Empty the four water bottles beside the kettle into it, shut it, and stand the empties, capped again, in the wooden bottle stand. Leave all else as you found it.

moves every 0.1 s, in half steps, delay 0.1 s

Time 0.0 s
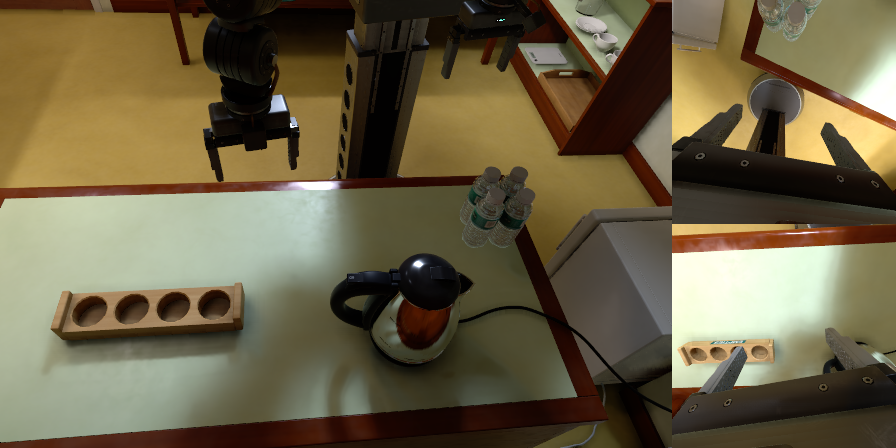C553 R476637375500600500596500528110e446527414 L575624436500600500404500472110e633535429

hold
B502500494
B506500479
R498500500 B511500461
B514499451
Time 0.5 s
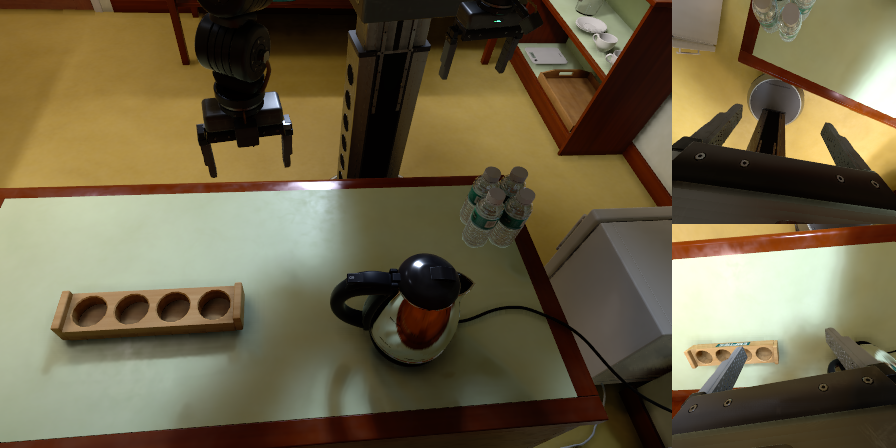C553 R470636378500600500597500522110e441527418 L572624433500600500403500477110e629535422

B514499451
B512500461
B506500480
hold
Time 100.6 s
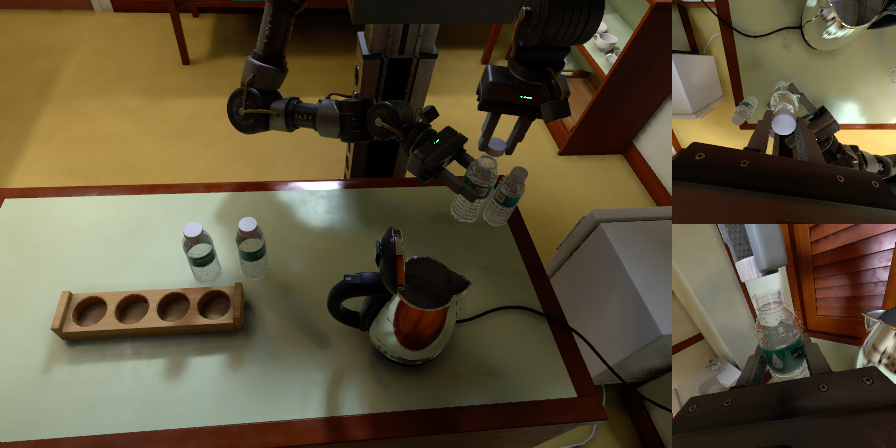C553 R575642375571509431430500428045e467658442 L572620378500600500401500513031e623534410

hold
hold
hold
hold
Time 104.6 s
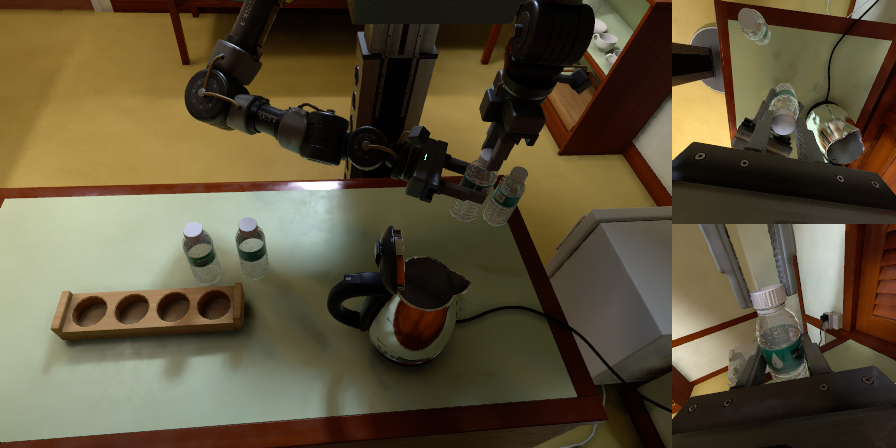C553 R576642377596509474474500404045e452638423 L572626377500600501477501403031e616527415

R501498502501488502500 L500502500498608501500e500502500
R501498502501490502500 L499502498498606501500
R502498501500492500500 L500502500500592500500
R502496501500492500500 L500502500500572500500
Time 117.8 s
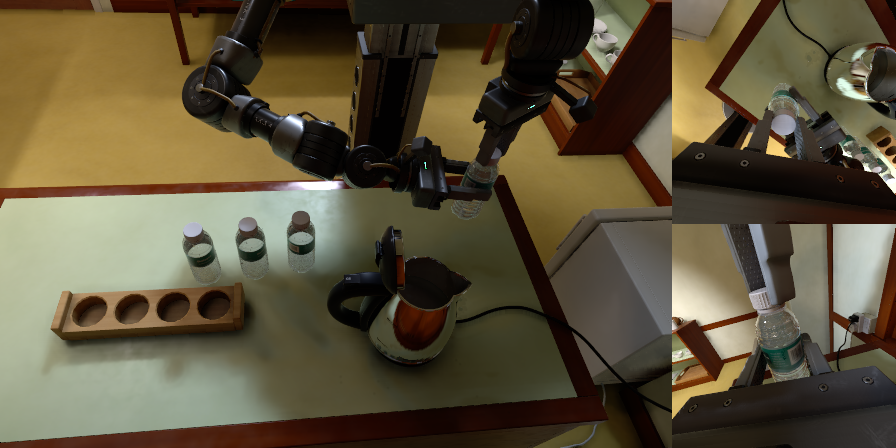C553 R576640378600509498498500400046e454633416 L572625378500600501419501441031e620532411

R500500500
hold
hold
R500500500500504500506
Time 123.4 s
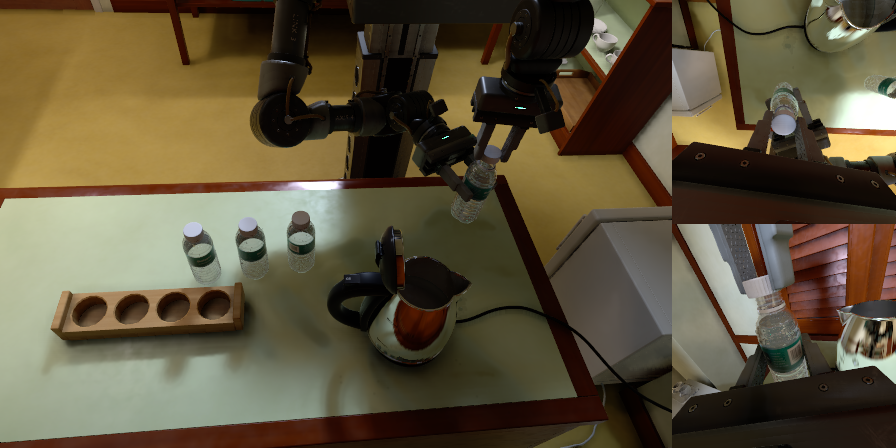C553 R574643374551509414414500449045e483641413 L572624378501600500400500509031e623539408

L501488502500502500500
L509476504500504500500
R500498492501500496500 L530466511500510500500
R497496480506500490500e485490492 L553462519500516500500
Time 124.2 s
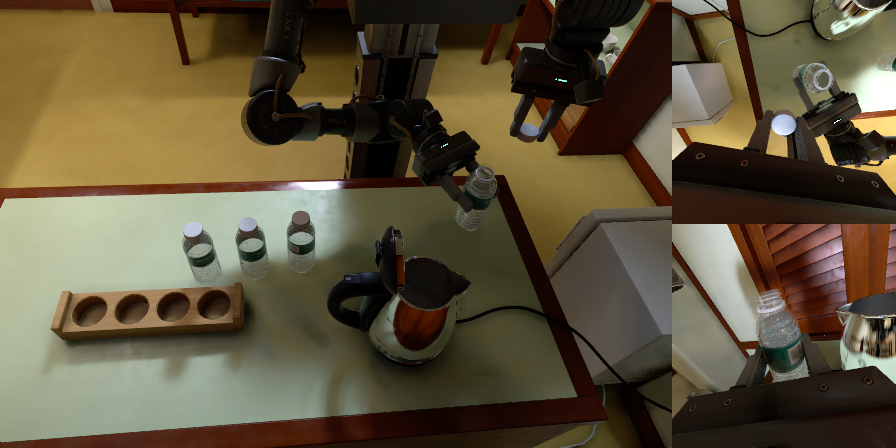C553 R573641365552509415415519450045e475637411 L590615384500600499404500529031e643528416

R486488433520498466500e462456475 L560484523502522499500e555480528
R486488433520500466500 L539490514502512499500e534490518
R488488433520500466500 L518496505500506500500
R486488435520500468500
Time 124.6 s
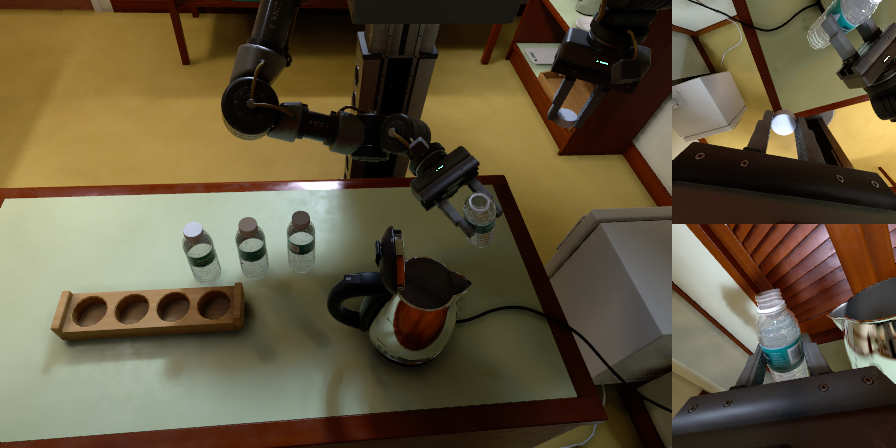C553 R570639351554507416424547455045e468629407 L601612388500600500409500542031e651525421

R486484448520498468500
R485484459522500465500
R487484475520500466500
R489486489520500466500
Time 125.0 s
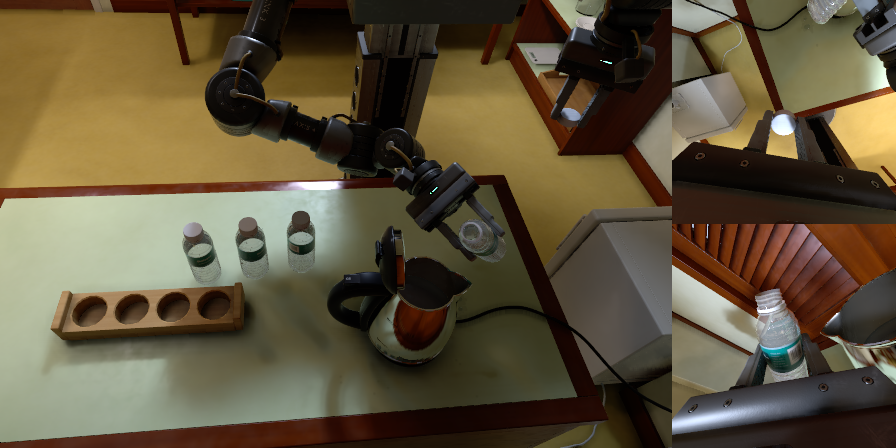C553 R567636340557506418441572465045e464626406 L601612388500600500410500543031e651525421

R495492497520500466500 L501500502
R502498501520500466500e500510506
R505502505520500466500
R508504506520500466500
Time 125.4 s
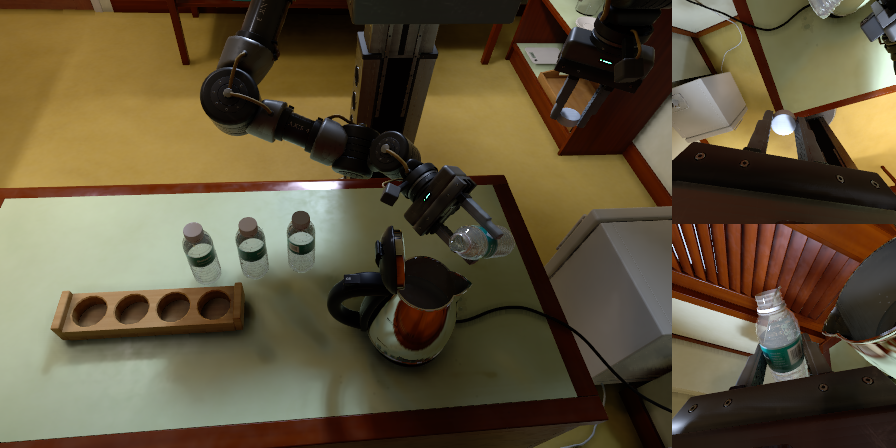C553 R567636340558504418459588475045e464628408 L601612388500600500410500543031e651525421

R508506506520500468500
R505504505520500468500
R505498505520500466500
R505498505520500466500
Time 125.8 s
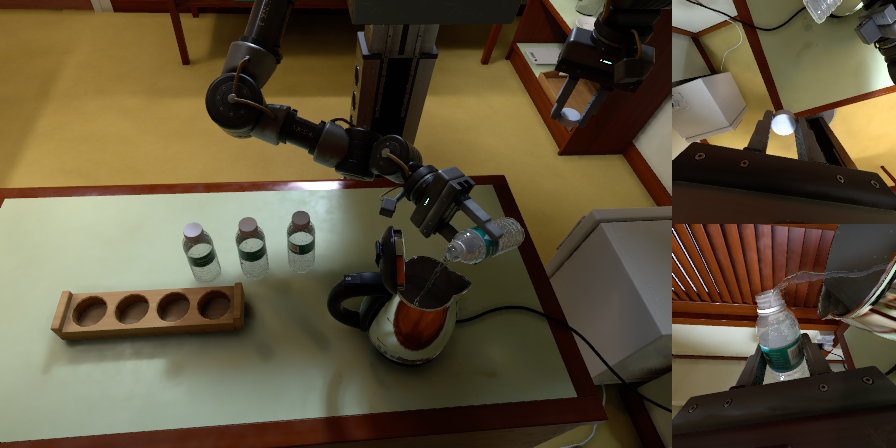C553 R568637340558502419482598489045e465632410 L601612388500600500410500543031e651525421

R502494501520500466500
R500492500520500466500
R496486499520500466500e497504505
R493486498520500468500
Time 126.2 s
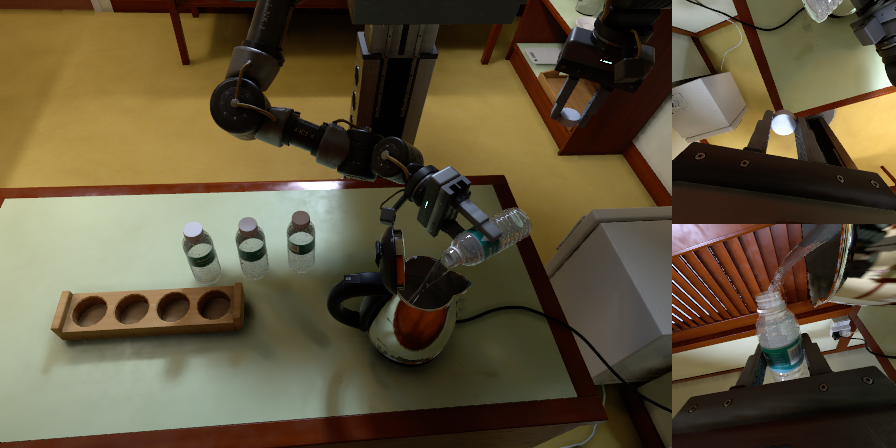C553 R569636341558499419508600504045e466635412 L601612388500600500410500543031e651525421

R491482496520500468500
R490482494520500468500
R488480493520500466500
R486480494518500466500
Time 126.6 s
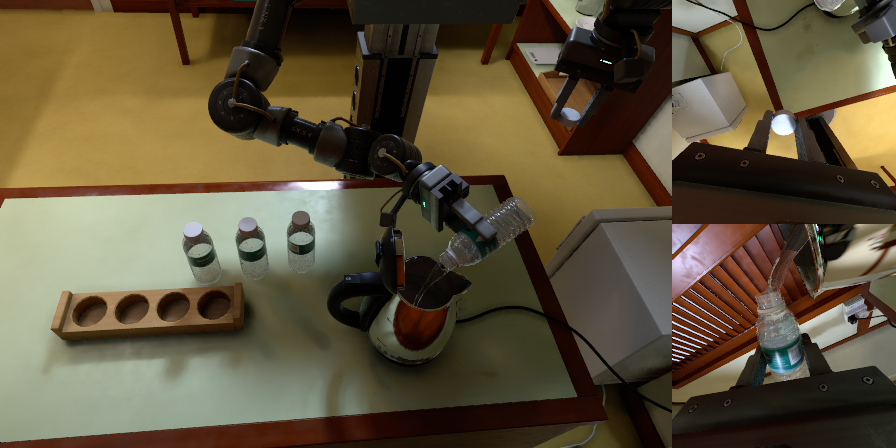C553 R567632339558497418531593519045e465636414 L601612388500600500410500543031e651525421

R485480492518500468500
R485482492519500470500
R488486495515500477500
R493490496508500485500
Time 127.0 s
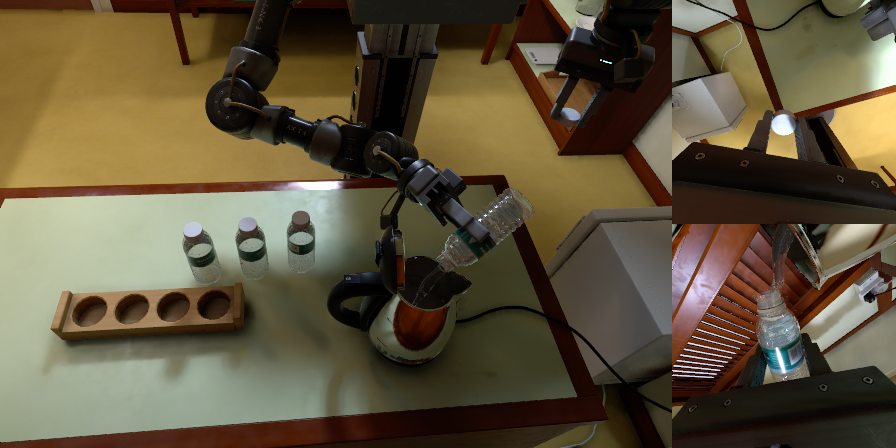C553 R563628338557495418553579531045e463637415 L601612388500600500410500543031e651525421

hold
R498498501
R498500501500500500500
hold
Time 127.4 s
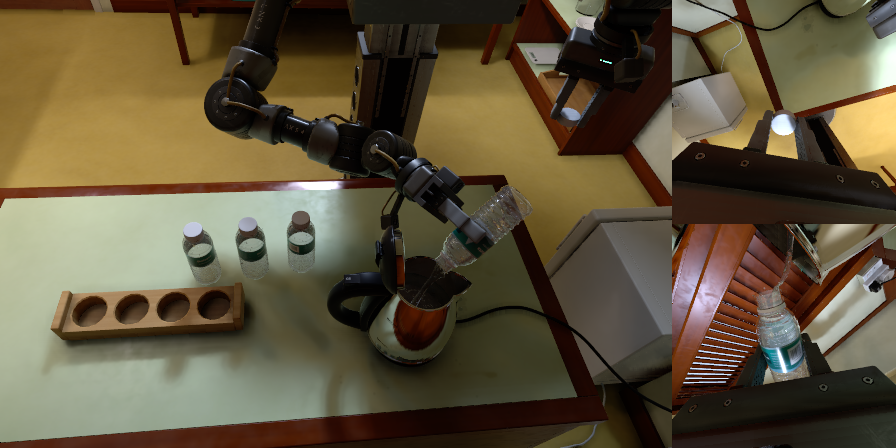C553 R563627337557494418555577532045e463637415 L601612388500600500410500543031e651525421

R500500500
hold
hold
hold
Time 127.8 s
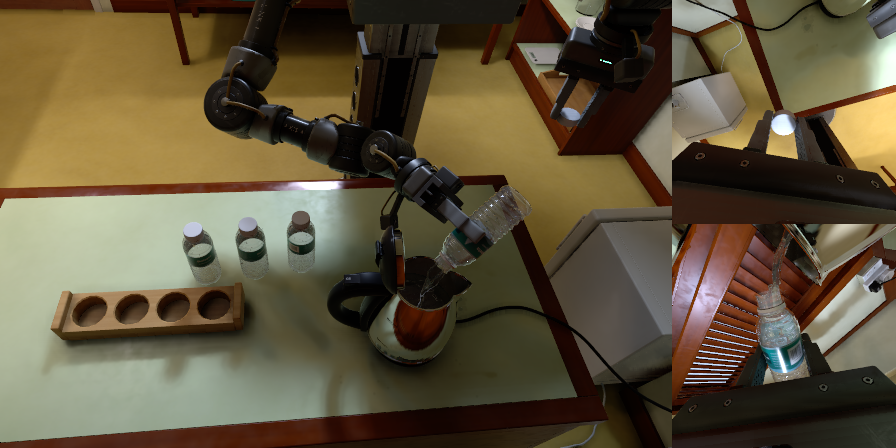C553 R563628337557494418555577532045e463637415 L601612388500600500410500543031e651525421

hold
hold
hold
hold
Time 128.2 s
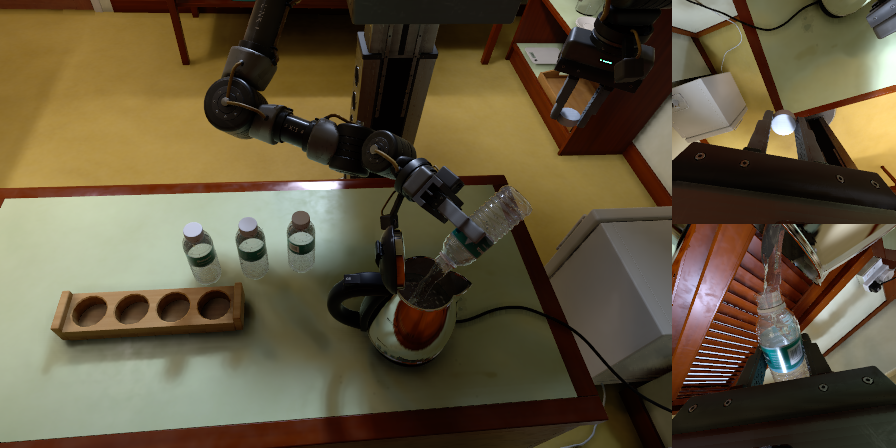C553 R563628337557494418555577532045e463637415 L601612388500600500410500543031e651525421

hold
R500498500486500518500e495488491
R500498500472502541500
R500500500455504564500
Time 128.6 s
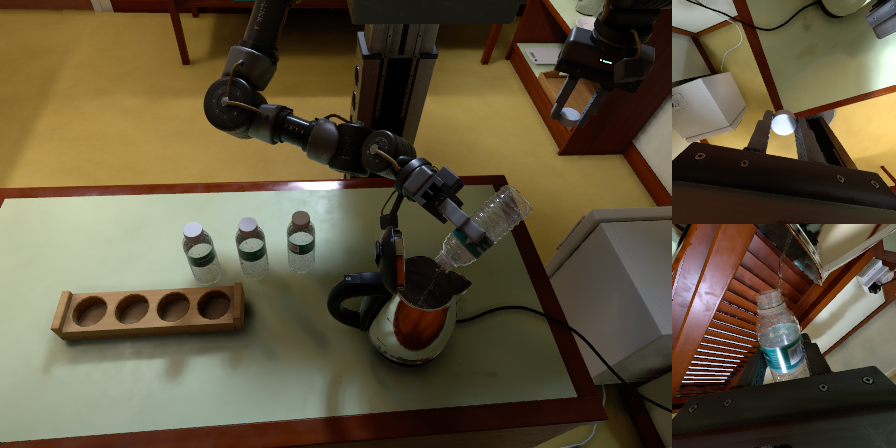C553 R563627337557494418548584527045e462635414 L601612388500600500410500543031e651525421

R501502502445506579500
R500498500439508587500e496470478
R500498500439506587500
R500500500442506582500
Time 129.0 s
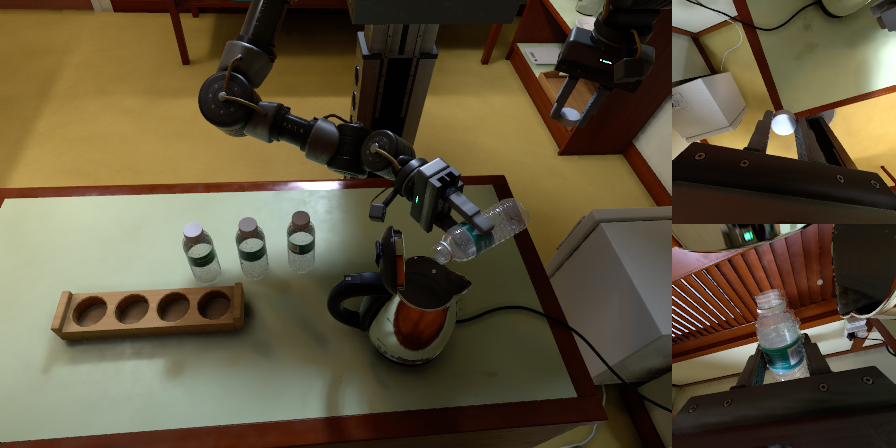C553 R563627337557494418493599488045e461629409 L601612388500600500410500543031e651525421

R501502502451506571500
R502502508469504546500
R505506517486502525500e501494496
R511512532489500522500
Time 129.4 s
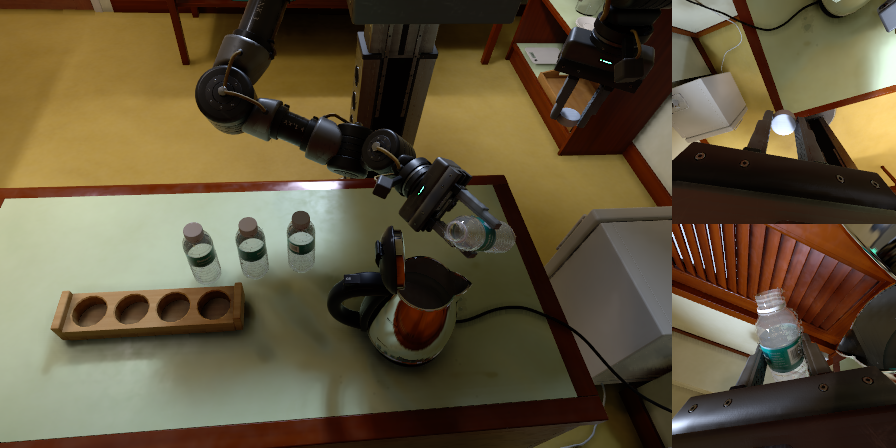C553 R563628338557494418452579462045e461627408 L601612388500600500410500543031e651525421

R514516544487502528500
R516520550484502533500
R516520552485502535500
R517522553485502535500
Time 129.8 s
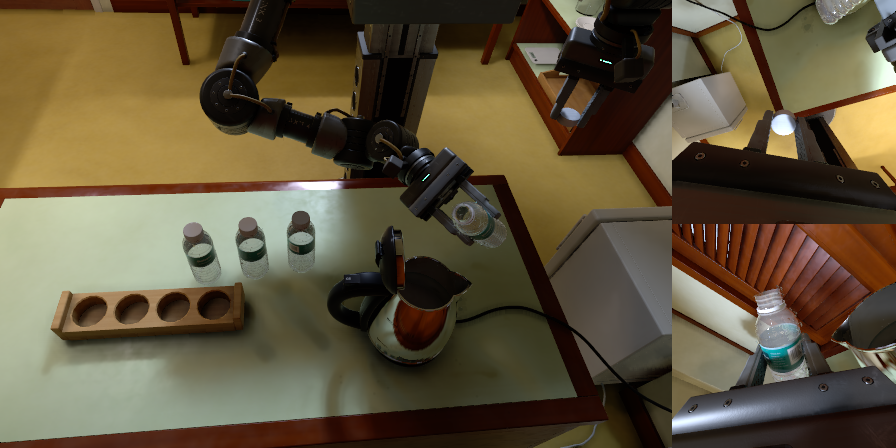C553 R566632348557499418436563455045e463629409 L601612388500600500410500543031e651525421

R517522555483502536500
R516520552483502536500
R517520553483502536500e533532514 L498500499
R517522553483502536500e538536519 L484504496500494500500
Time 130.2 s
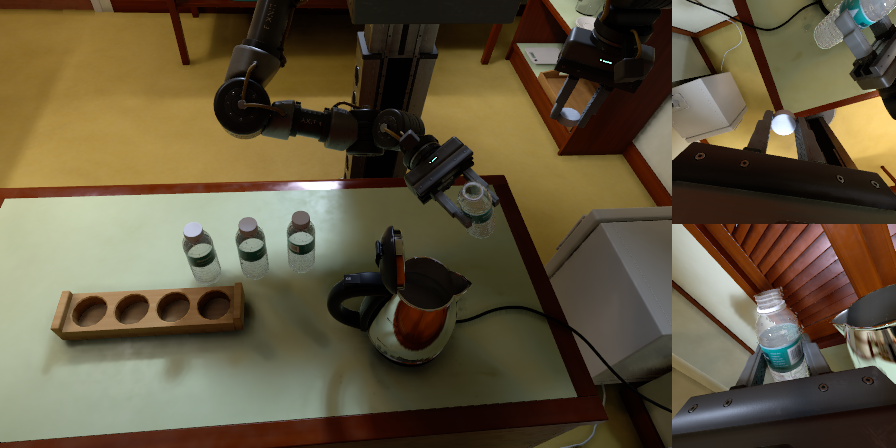C553 R570637361555504416421535450045e469636412 L601612388500600500410500543031e651525421

R517520553483504536500e542540524 L466510489500488500500
R514520550484504533500e541544530 L438518478500478500500
R513520548486502531500 L412524468500470500500
R512514536488502524500e542512501 L399528465500466500500
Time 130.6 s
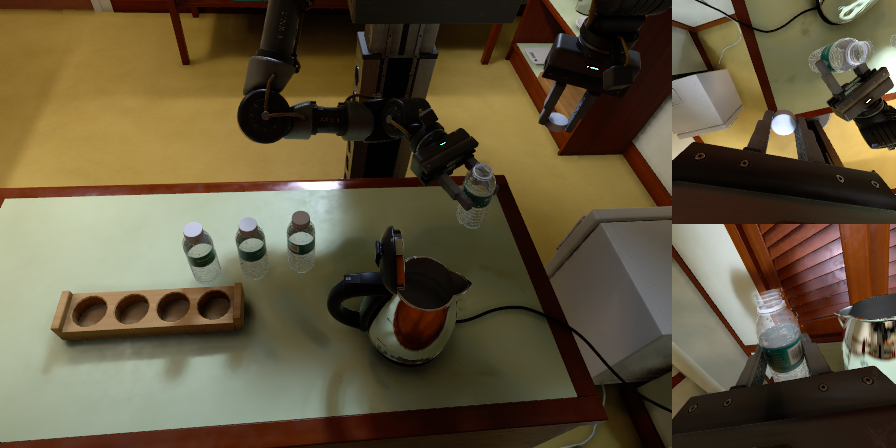C553 R573641370552508415415511449045e477645418 L592615385500600500405500531031e639529415

R506508521492502517500e542472464 L404526466500468500500
R502504508e527468464 L427522474500476500500
R501502502499500502505 L454514484498484501500
L479506491498492501500
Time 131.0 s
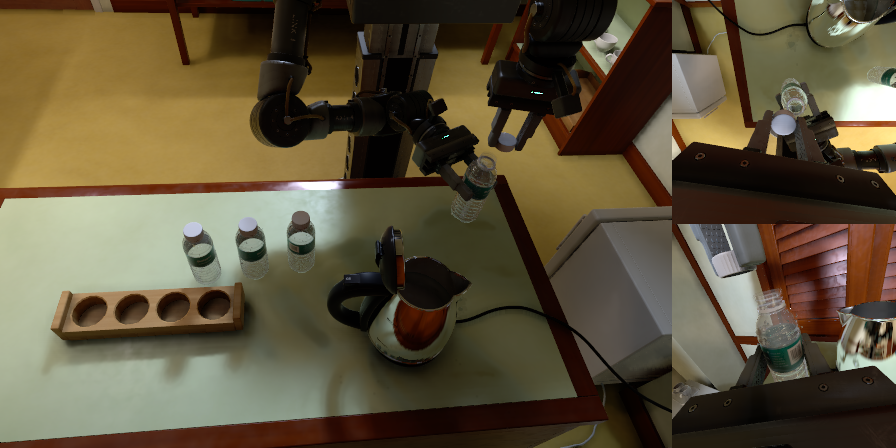C553 R574642374551509414414500449045e483641413 L574620378501600501401501512031e623534410

hold
hold
L501500502
hold
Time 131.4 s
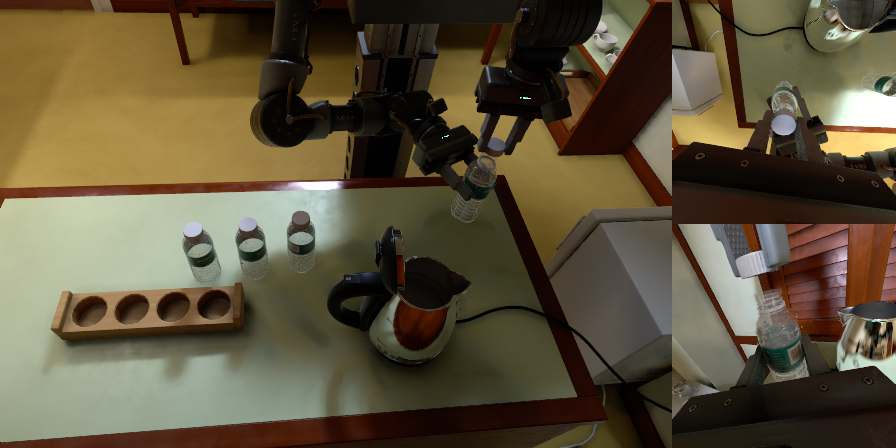C553 R574642375551508414414500449044e483641413 L572620378500600500400500509031e622534410

hold
hold
hold
hold
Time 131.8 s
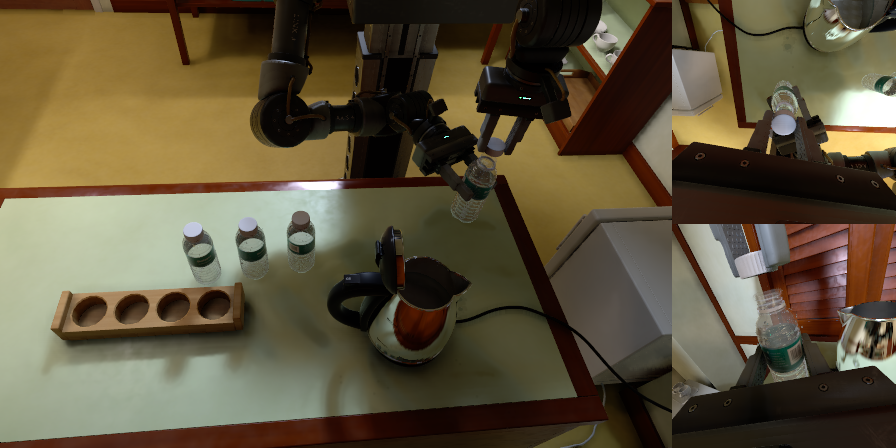C553 R574642375551508414414500449044e483641413 L572620378500600500400500509031e622534410

hold
hold
hold
hold
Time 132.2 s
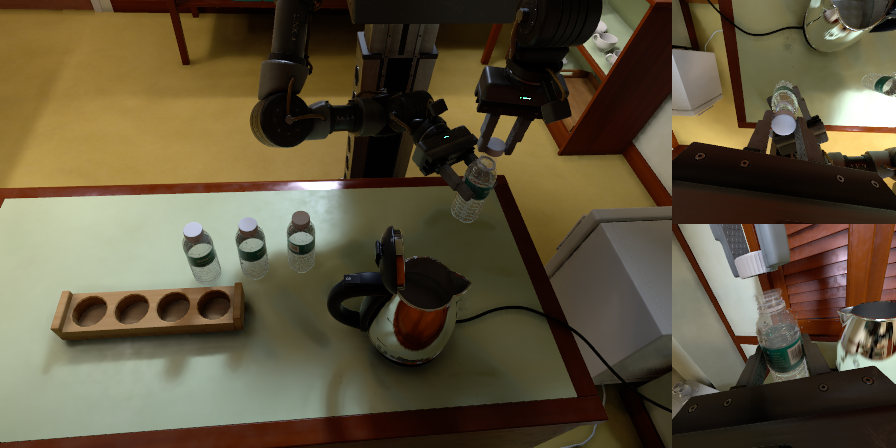C553 R574642374551508414414500449044e483641413 L572620378500600500400500509031e622534410

hold
hold
hold
hold
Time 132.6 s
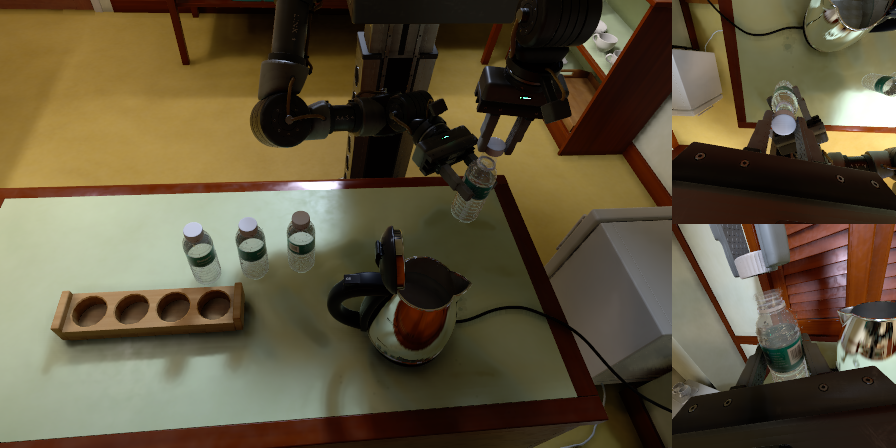C553 R574642374551508414414500449044e483641413 L572620378500600500400500509031e622534410

hold
hold
hold
hold
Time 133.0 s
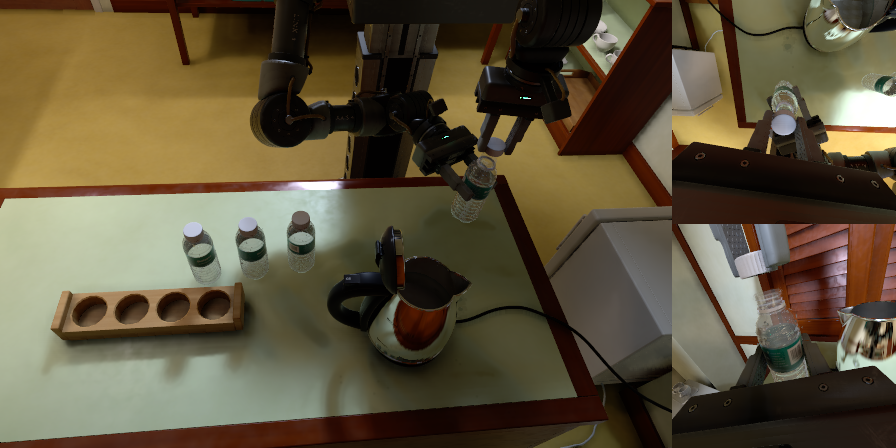C553 R574642375551508414414500449044e483641413 L572620378500600500400500509031e622534410

hold
hold
hold
hold
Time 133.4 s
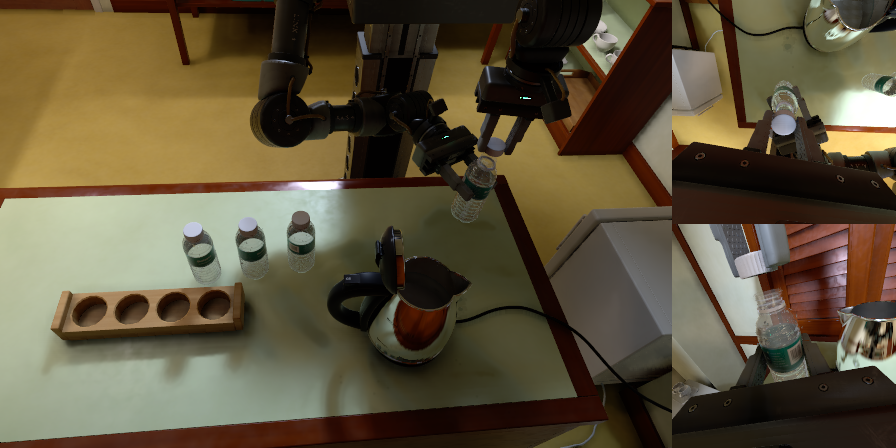C553 R574642375551508414414500449044e483641413 L572620378500600500400500509031e622534410

hold
hold
hold
L499504498
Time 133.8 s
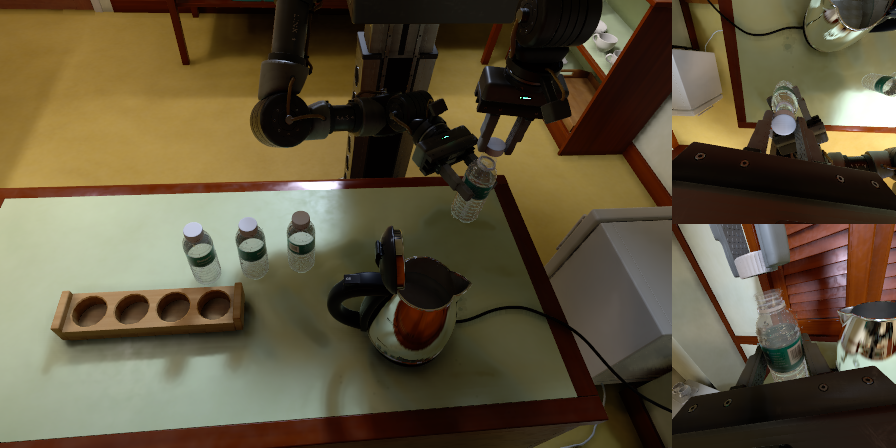C553 R574642375551508414414500449044e483641413 L572620378500600500400500509031e622534410

L498510499
L498518499
L499522498
L499520498
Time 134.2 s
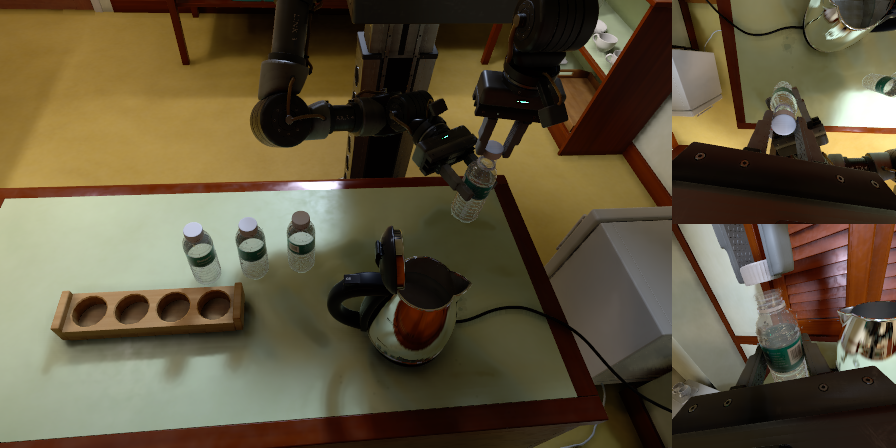C553 R574642375551508414414500449044e483641413 L572623378500600501400500510031e622537409

L500516500
L501512502
L500508500500506500500
R502496499502496499500 L500504500500544500500e497490505
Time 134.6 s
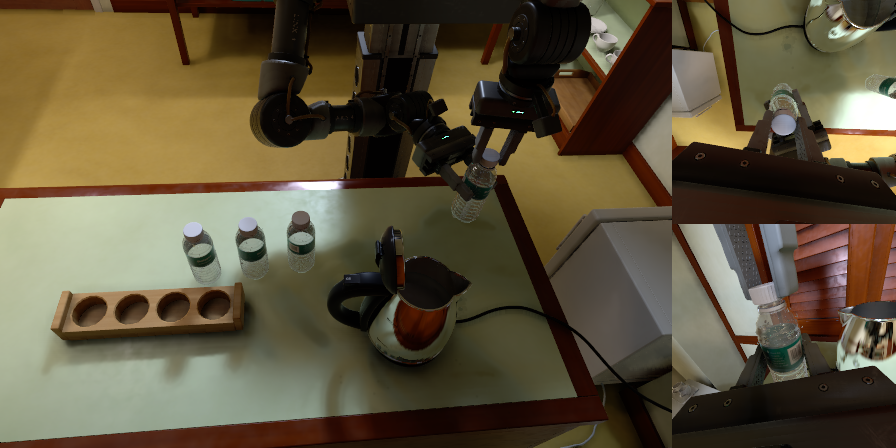C553 R574643375551508414414499449045e483641413 L572626377501600501400501510031e621538408

R502496501502492499500e476490494 L500502500499584502500
R501496502499490498500e468490496 L498502501499606502500
R501496502499488498500e467488494 L498504501500610500500
R502496501501488498500 L500502500500612500500
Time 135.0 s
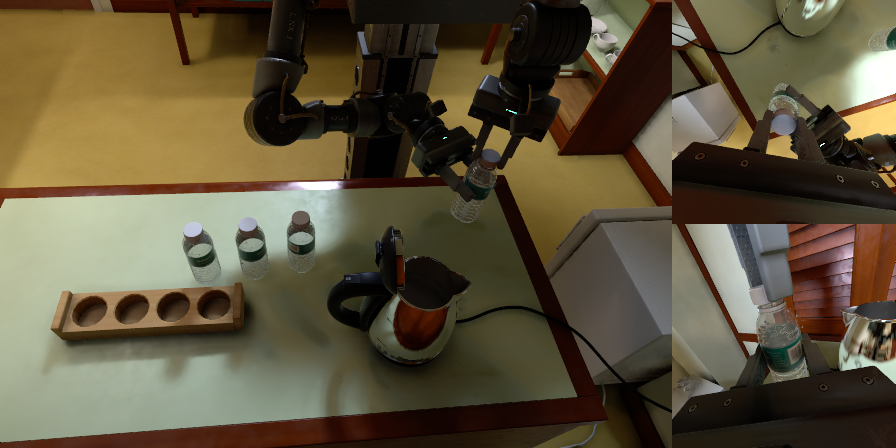C553 R574643375555509417417500444045e477638412 L572626377500600501423500564031e620534411

R501494502499488498500 L500502500500610500500e487476512
R501496502499490498500 L502504499498610501500
R501496502499490498500 L502504499498612501500e485476514
R501496504500488500500 L502504499500612500500
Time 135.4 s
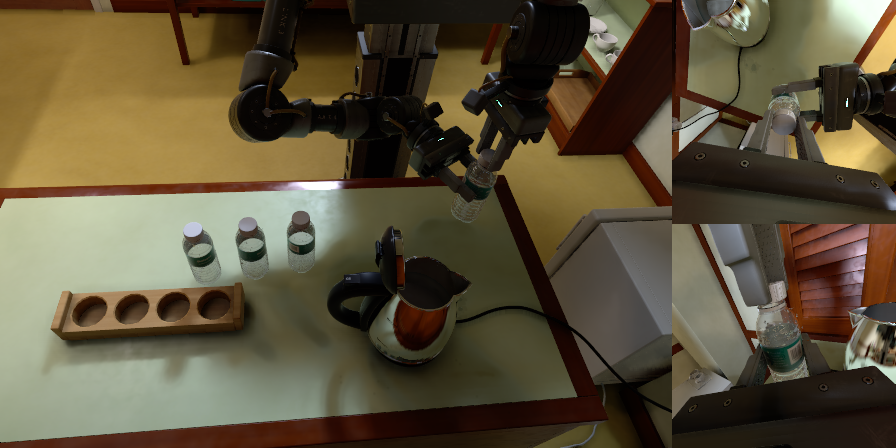C553 R574643375562509422422500438045e472633409 L571626378500600501493499600031e617529413

R501496502500488500500 L502502499500610500500e489490507
R501496502499490498500 L501504498498610501500
R501498502499490498500 L501504498498610501500e496500501
R501496504498488501500 L502504499498612501500e499504498
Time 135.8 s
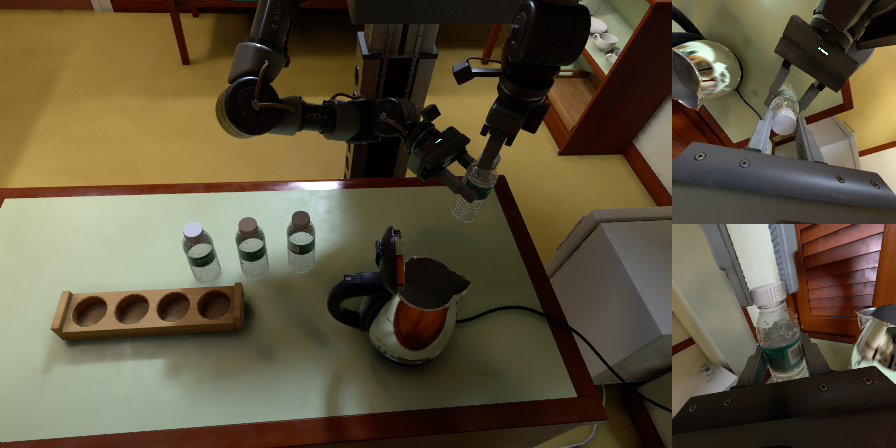C553 R575642375568509427427501432045e468628406 L571626378500600501567499574031e615527415

R501496504498488501500 L502504499498612501500
R501496504500488500500 L501504498498610501500e498502499
R501496504500488500500 L499504498498610501500e497504497
R501496504500488500500 L499504498498612501500e499504496
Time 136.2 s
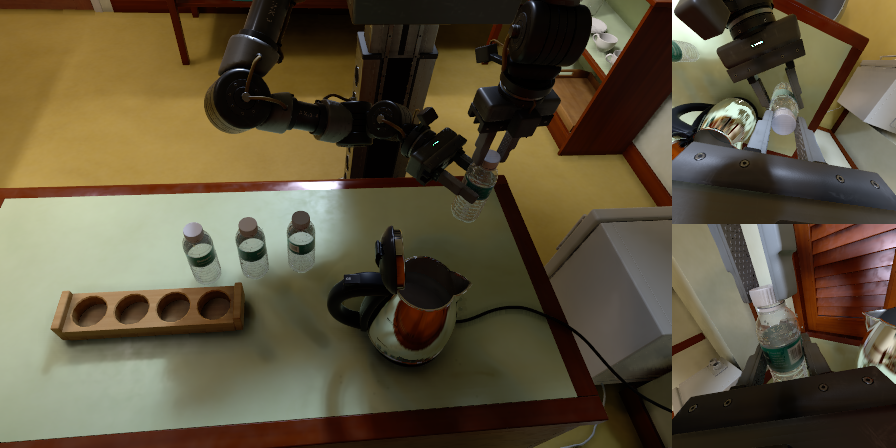C553 R575642375574509433433501426045e464623404 L572626378500600501600500503031e616527415

R503496503498488501500 L501504496498612501500e501506496
R503496503498488501500 L501504498498612501500
R504496505500488500500 L499504498496610501500e498500501
R502496506500490500500 L499504498496610501500e501504498
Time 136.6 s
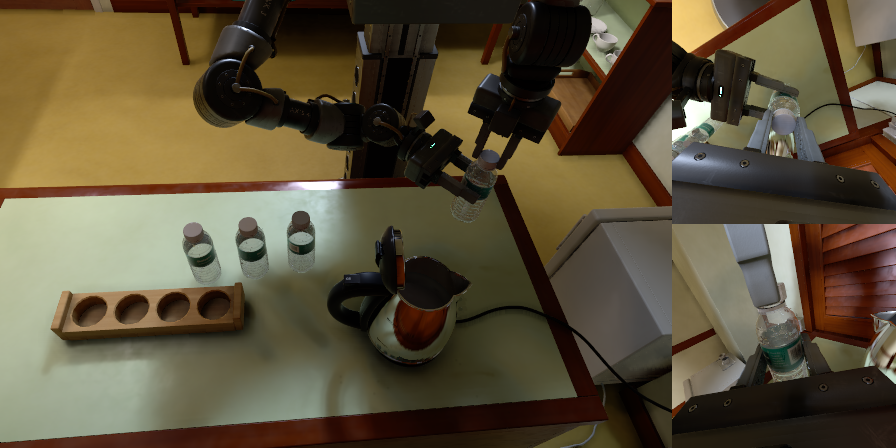C553 R575642375579508440440501420045e461618403 L572626378500600501564501423031e615527415

R501496504500490500500 L498504499498612501500e499504498
R503496503500488500500 L499504496498610501500e499502498
R503496503501488502500 L499504496498612501500
R503496503501488502500 L499504498499612502500e500500500
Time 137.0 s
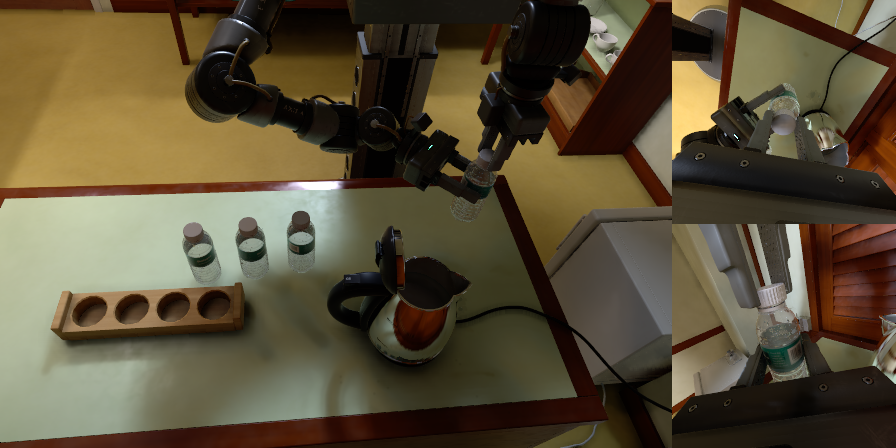C553 R575642376583508445445501417045e459614401 L572626378501600502500502400031e615527415

R503496503500488500500 L498504499499612502500e503506497
R503498503500488500500 L498504499496610501500
R502496501500490500500 L499504498498608501500e491490506
R502496501500492500500 L498502501499594502500
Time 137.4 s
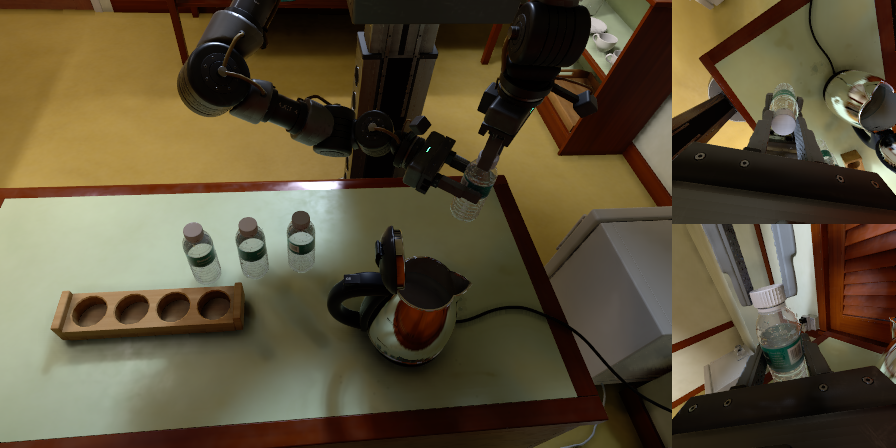C553 R575642376587508452452500412045e458611401 L572626377501600501428501431031e614526415

R502496501502492499500 L498502501498574501500
R503496503502492499500 L500504500498546501500
L498504501
hold
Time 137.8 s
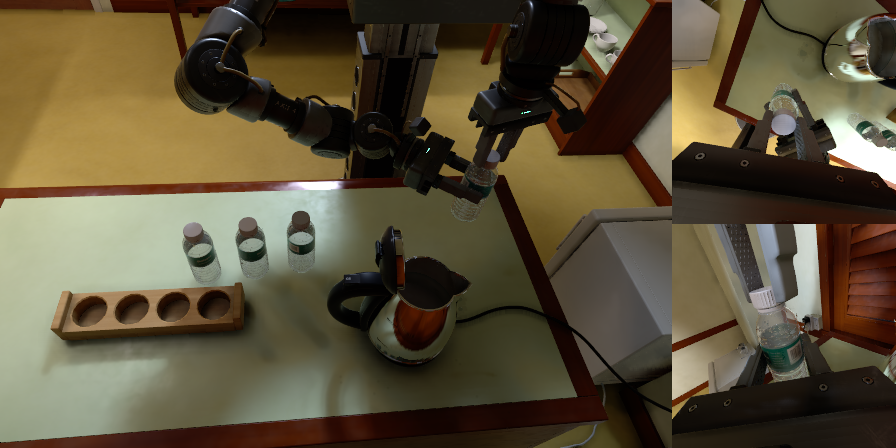C553 R575642376588509454453501412045e457610400 L572626377501600500406501465031e613524416

hold
hold
hold
hold
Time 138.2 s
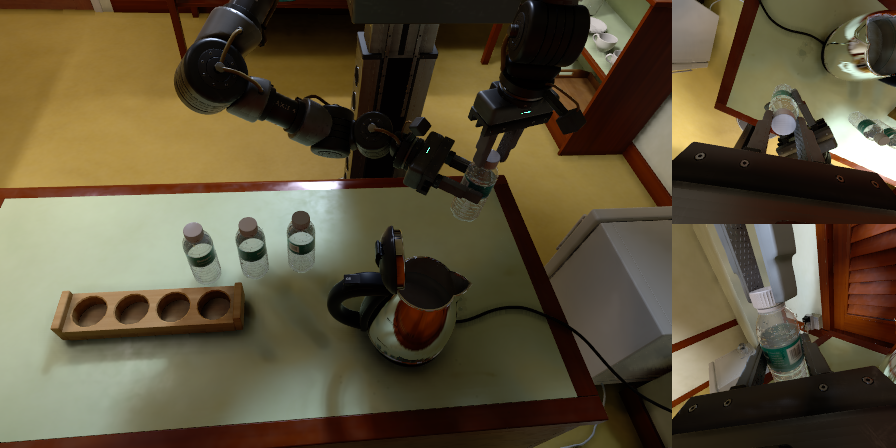C553 R575642376588509454453501412045e457610400 L572626377501600500406501466031e613524416

hold
hold
hold
hold
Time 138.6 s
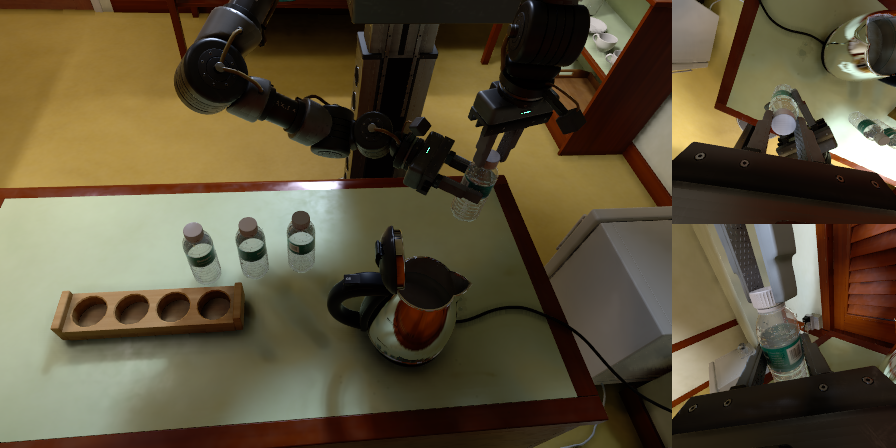C553 R575642376588509454453501412045e457610400 L572626377501600500406501466031e613524416

hold
hold
hold
hold
